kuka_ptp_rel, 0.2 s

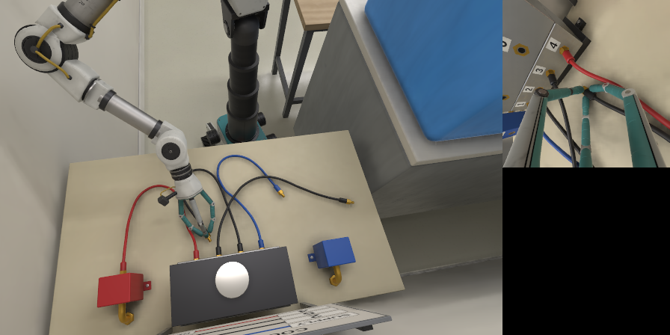R joints 12 68 -57 109 -4 -39 -97, 555 -387 876, 70 -3 -71, -71 3 -70, 14, tips 0 -12 199, 13 6 199, -13 6 199. Torso joints 506. Base. Camera 731 -354 1716, -35 21 -91, 42 90 5

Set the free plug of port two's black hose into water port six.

PTP_REL {A1 1.16, A2 1.29, A3 0.78, A4 4.28, A5 1.45, A6 -5.48, A7 1.20}
GRIP(0.0)
